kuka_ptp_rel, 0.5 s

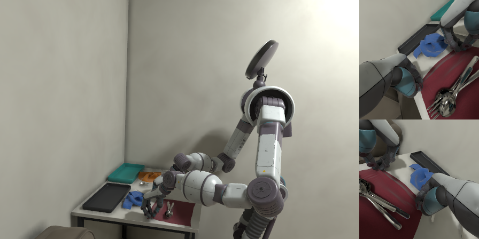R joints 29 8 -51 100 -3 -77 40, 567 139 22, 0 0 -100, 97 23 0, 0, tips 21 55 150, 30 68 153, 6 68 152. L joints 14 53 -27 109 32 -51 27, 565 331 23, 0 0 -100, -98 19 0, 0, tips 22 -52 150, 29 -69 153, 6 -68 152. Torso joints 553. Base. Camera 266 1489 704, 16 -98 -14, -98 -17 6

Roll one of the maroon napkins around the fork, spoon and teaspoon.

R: PTP_REL {A1 0.38, A2 0.33, A3 -0.30, A4 2.67, A5 0.42, A6 -2.68, A7 0.19}
R: SET_thumb({thumb_x -2.1, thumb_y -14.4, thumb_z 5.9})
R: SET_index({index_x 0.0, index_y 8.3, index_z 4.4})
R: SET_middle({middle_x 0.0, middle_y 1.3, middle_z 2.4})
L: PTP_REL {A1 -0.77, A2 1.61, A3 1.06, A4 2.89, A5 0.59, A6 -1.49, A7 1.20}
